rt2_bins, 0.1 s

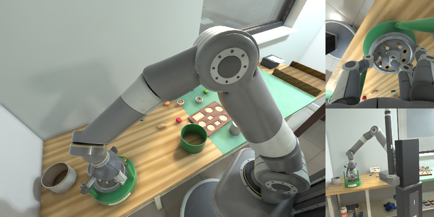R 500 342 130, 2 1 -100, 96 28 2, 7, tips 0 -16 175, 30 95 176, 0 14 178, -30 95 176. Camera 184 353 767, 48 -50 -72, -74 -67 -4

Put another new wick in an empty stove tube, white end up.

0 129 129 132 128 128 128 233 128 128 128 128 128 128 128 128 128 128 128 128
